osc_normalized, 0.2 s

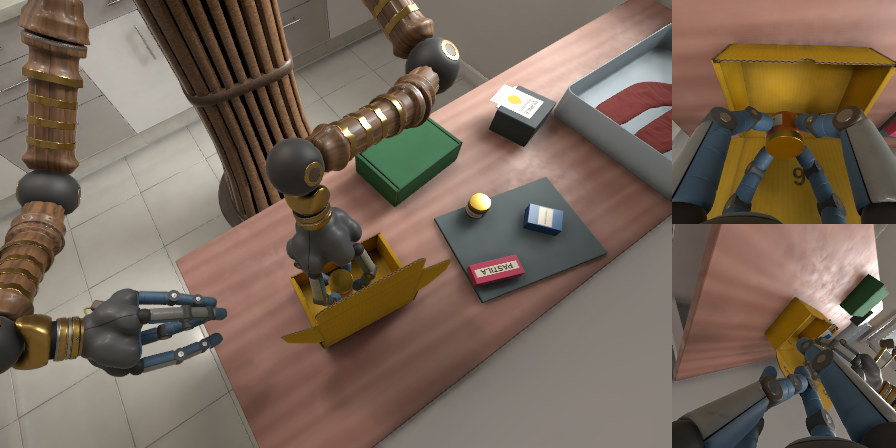R 719 -277 955, 9 74 -67, 8 66 74, 0, tips 0 28 160, 32 5 190, -1 36 190, -32 4 189. L 747 -19 915, 33 2 -94, -70 67 -23, 47, tips 0 34 178, 33 0 177, 0 -33 177, -34 1 178. Base. Camera 960 -72 1575, -44 14 -89, 43 90 -8

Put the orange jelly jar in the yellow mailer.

[0.000, 0.000, 0.000, 0.000, 0.000, 0.000, 1.00, 0.000, 0.000, 0.000, 0.000, 0.000, 0.000, 0.000, 0.006, 0.001, 0.000, 0.000, 0.000, 0.076, -0.065, -0.038, 0.001, 0.000, -0.025, 0.67, 0.000, 0.000, 0.000, 0.000, 0.000, 0.000, 0.000, 0.000, 0.000, 0.000, 0.000, 0.000, 0.000, 0.000, 0.000]
